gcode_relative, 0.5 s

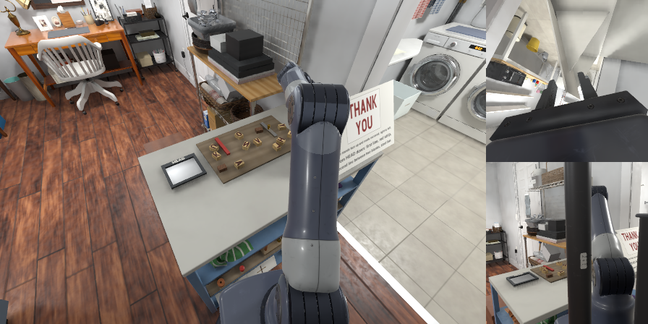R 613 -325 248, -10 -78 -61, 82 29 -50, 44. Base. Head -12 47. Camera 20 136 688, 67 -14 -73, -21 -98 0

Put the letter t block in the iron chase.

G91 G1 X4.1 Y38.9 Z23.8 A3.6 B0.0 C-1.5 S43.9
